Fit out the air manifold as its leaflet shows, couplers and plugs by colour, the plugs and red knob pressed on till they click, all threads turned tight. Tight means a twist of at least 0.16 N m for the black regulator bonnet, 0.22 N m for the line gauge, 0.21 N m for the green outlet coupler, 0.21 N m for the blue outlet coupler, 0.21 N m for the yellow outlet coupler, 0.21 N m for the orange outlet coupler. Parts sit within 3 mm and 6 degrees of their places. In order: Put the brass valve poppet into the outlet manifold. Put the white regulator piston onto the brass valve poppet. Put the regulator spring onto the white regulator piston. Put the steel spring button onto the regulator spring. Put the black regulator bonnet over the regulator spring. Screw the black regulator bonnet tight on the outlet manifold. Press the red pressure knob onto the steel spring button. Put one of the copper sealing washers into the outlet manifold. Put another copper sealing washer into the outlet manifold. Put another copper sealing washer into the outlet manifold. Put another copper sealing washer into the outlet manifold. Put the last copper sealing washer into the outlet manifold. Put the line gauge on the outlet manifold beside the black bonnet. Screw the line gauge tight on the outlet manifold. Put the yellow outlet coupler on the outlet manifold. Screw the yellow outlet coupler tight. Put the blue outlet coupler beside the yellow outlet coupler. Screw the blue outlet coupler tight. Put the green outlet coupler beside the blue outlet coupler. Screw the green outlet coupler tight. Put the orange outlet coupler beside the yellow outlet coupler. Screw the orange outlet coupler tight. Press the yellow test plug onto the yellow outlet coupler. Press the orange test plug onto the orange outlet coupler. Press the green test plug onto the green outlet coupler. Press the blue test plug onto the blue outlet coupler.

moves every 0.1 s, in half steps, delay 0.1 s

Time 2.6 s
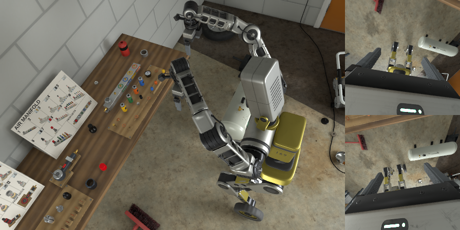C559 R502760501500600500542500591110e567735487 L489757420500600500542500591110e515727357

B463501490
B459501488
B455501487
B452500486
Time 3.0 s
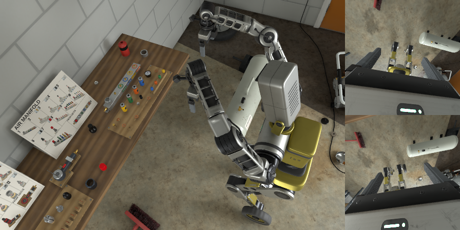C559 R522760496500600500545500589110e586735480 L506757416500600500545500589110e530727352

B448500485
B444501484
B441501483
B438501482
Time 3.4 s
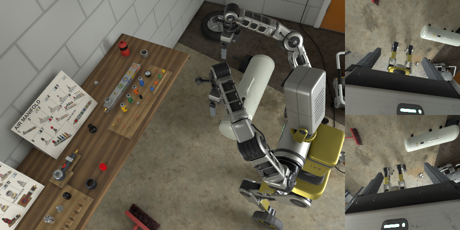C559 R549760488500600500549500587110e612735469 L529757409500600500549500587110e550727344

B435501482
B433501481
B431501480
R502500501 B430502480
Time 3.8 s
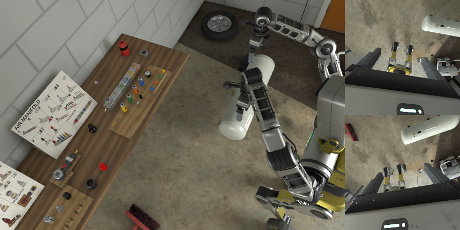C559 R581760477500600500554500584110e643735455 L556757400500600500554500584110e573727334

B428502479
L500500500 B427501479
B426501479
B426501479
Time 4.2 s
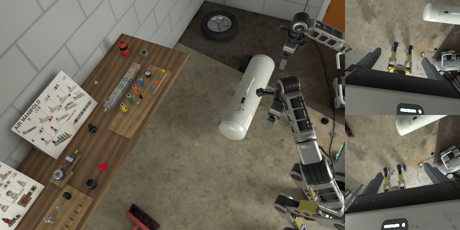C559 R615760463500600500559500580110e675734437 L585757387500600500559500581110e598727321

B426502478
B426502479
B426501479
B427501479
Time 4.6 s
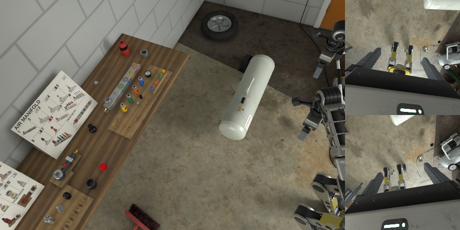C559 R648760447500600500564500576110e707734417 L614757373500600500564500577110e622727306

B429501479
B430502480
B432501481
B434501481
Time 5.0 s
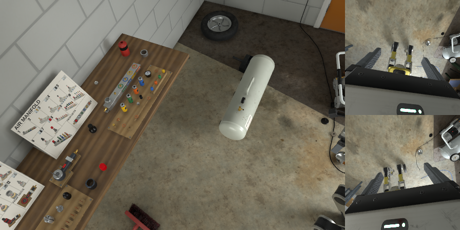C559 R679760429500600500569500572110e736734395 L640757357500600500569500572110e644727290

R497500501 B437501482
R497500501 B440501483
L498500499 B443501484
B446501484
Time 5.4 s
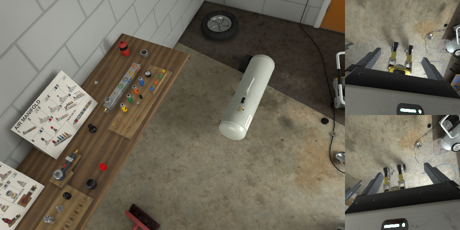C559 R704760412500600500573500569110e759735376 L662757343500600500573500569110e663727275

B449501485
B453500486
B457500488
B462500489
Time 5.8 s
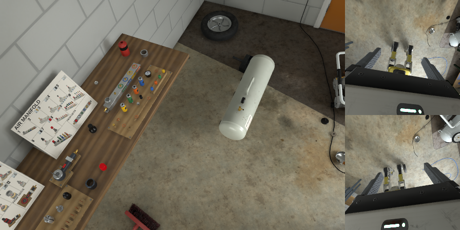C559 R724760398500600500576500565110e777735359 L679757331500600500576500565110e676727263

B466501490
B470501492
B475500493
B480500494
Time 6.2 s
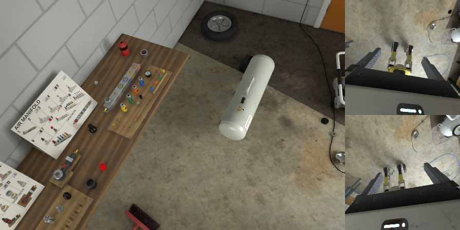C559 R736760389500600500577500563110e788735349 L689757322500600500577500564110e685727255

B485500495
B490500497
B494500499
B499500500
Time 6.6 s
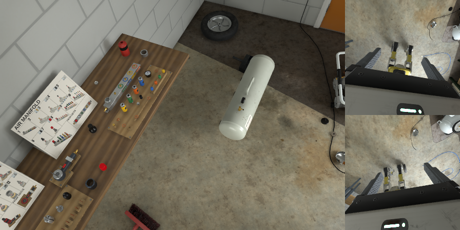C559 R741760385500600500578500563110e792735344 L693757319500600500578500563110e688727252

B503500501
B507500502
B510500503
B514500503
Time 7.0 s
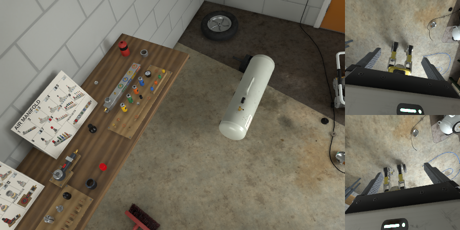C559 R738760387500600500578500563110e790735347 L691757321500600500578500563110e686727253

B517500504
B520500505
B523500507
B527500508
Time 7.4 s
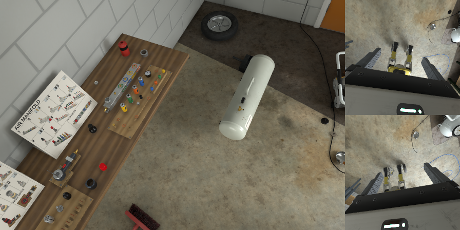C559 R731760393500600500577500564110e783735354 L684757326500600500577500564110e681727259

B531500508
B534500509
B536501510
B539501511
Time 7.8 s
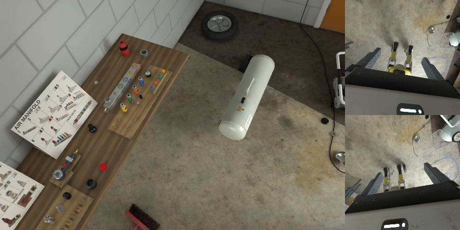C559 R718760404500600500575500566110e771735365 L673757335500600500575500566110e671727268

B543500511
B546500512
B548501513
B550501514
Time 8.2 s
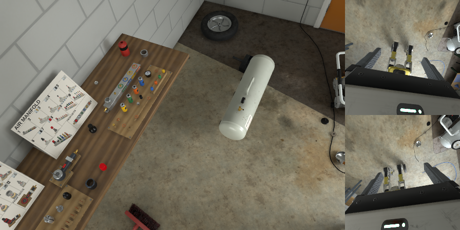C559 R699760417500600500572500569110e754735380 L657757347500600500572500569110e658727279

L498500499 B553501514
B556501515
B558501516
B560500517
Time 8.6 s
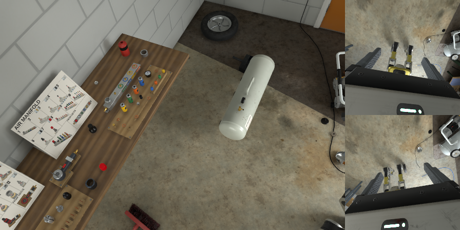C559 R676760432500600500569500572110e733735398 L637757360500600500569500572110e642727293

B562500517
B565501517
B567502517
B568501518
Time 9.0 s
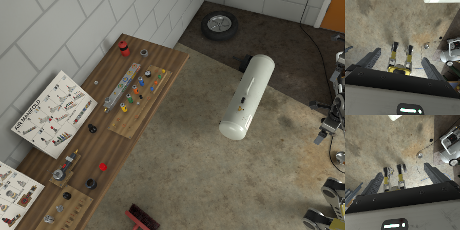C559 R649760448500600500565500576110e707735418 L614757375500600500565500576110e621727307

B569501519
B570501519
R498500499 B572502519
B573502520
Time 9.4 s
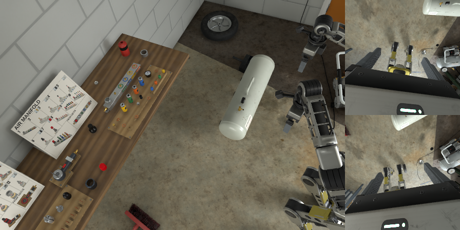C559 R618760465500600500561500579110e677735437 L587757389500600500561500580110e598727322

B574501520
B574501520
B575501521
B576502521
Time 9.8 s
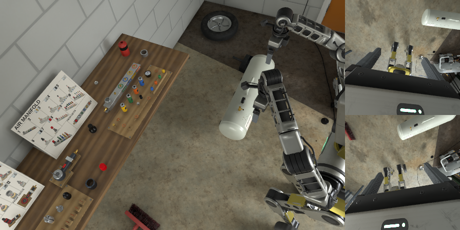C559 R584760480500600500556500583110e645735456 L558757403500600500556500583110e573727337

B576502520
B576501520
B576501521
B576501521
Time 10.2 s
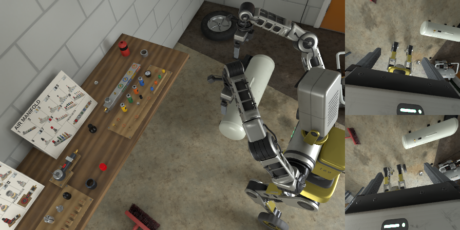C559 R548760493500600500550500586110e610735473 L527757414500600500550500587110e547727350

B575502520
B575502520
B574501520
B574501520
